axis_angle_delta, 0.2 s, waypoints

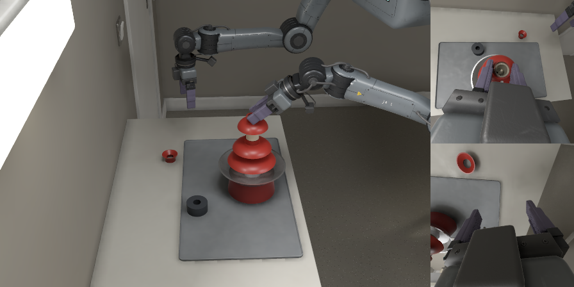R 537 -332 1041, 0 0 -100, 0 -100 0, 94. L 413 4 1144, 65 -33 -68, -44 -90 1, 37. Base. Camera 850 1208 1918, -21 -80 -56, -96 27 -2

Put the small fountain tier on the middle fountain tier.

right position: 0.0 0.0 0.0
left position: 0.0 0.0 -2.9; rotation: 0.63 -0.23 0.74 0.3; gripper: 2.8
base: 0.0 0.0 0.0
